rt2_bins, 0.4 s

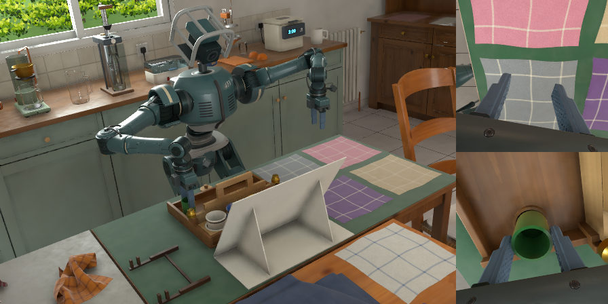R 443 -349 75, 0 0 -100, 100 -5 0, 47. L 418 299 179, -1 0 -100, 97 -23 -1, 54. Base. Camera 1778 -971 901, -78 47 -41, 55 83 -9

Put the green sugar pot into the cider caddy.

0 128 127 123 128 128 128 152 128 128 128 128 128 128 130 128 128 128
